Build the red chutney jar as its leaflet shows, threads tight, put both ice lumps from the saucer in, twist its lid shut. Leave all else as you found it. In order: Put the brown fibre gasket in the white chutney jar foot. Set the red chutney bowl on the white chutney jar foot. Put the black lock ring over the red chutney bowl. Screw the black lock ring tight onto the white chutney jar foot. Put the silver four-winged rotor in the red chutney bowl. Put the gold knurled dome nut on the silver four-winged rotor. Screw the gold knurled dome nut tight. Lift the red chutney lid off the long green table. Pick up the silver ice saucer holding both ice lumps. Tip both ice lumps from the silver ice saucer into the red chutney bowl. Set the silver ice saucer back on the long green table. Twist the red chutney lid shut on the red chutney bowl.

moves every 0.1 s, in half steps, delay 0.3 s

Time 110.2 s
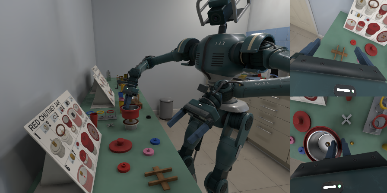C516 R470588497472592473445508583019e508527582 L526566373425557468460500592110e637521368

hold
hold
R500502500
R500508500
R502512500
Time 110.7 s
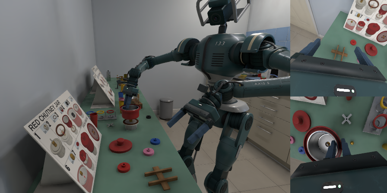C516 R469588497473592473445508583019e508527581 L526566373425557468460500592110e637521368

R502512500
R500510500
R500510500
R500510500
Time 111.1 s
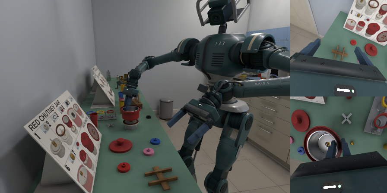C516 R470590497473592473445508583019e508527581 L526566373425557468460500592110e637521368

R500510500
R500510500
R502510500
R502510500
